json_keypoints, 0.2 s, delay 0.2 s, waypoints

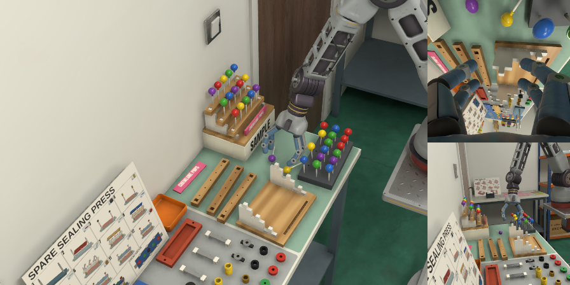R 685 203 125, 17 36 -92, -99 5 -16, 66, tips 19 -40 146, 18 41 147, -18 41 147, -18 -42 147. Base. Camera 158 1352 1350, 41 -61 -68, -86 -51 -7
{"arm": {"points": [664.9, 159.5, 234.9, 727.0, 200.7, 131.6, 642.4, 205.0, 118.0], "thumb": [18.5, -40.4, 146.3], "index": [18.4, 41.4, 146.8], "middle": [-18.4, 40.7, 146.5], "ring": [-18.4, -41.9, 146.8]}, "base": [0.0, 0.0, 0.000]}

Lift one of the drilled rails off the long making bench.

{"arm": {"points": [674.3, 185.0, 255.5, 743.6, 217.0, 158.1, 687.5, 217.3, 136.8], "thumb": [18.5, -30.2, 146.4], "index": [18.4, 28.2, 145.8], "middle": [-18.4, 28.8, 145.6], "ring": [-18.4, -28.8, 145.9]}, "base": [-0.1, 0.3, 0.000]}
